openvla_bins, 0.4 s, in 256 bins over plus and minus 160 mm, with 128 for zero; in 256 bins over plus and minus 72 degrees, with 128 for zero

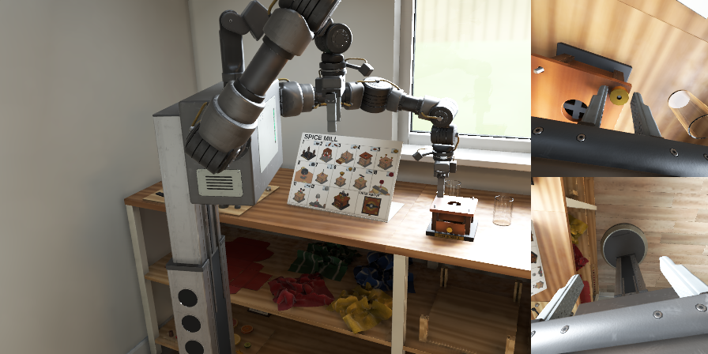R 178 -143 1261, 6 94 33, -23 33 -91, 110. L 612 52 1705, 7 94 33, 37 -33 87, 34. Base. Camera 755, -6 -94 -33

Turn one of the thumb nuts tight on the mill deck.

128 128 128 128 128 128 255 128 127 128 122 56 103 79 128 128 128
